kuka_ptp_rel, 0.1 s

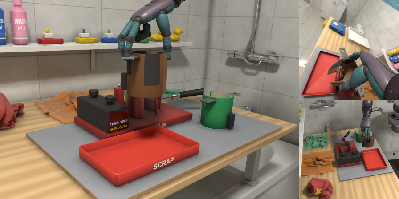R joints 7 41 71 91 -35 40 -8, 430 403 252, 0 -1 -100, 27 96 -1, 89, tips 15 -5 125, 24 99 125, 6 99 125, -10 42 56, -22 42 51. Torso joints 684. Camera -112 792 324, 78 -57 -26, -59 -81 4

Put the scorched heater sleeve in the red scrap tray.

PTP_REL {A1 -0.90, A2 1.06, A3 -0.70, A4 0.83, A5 -0.45, A6 -1.29, A7 -0.37}
GRIP(73.8)
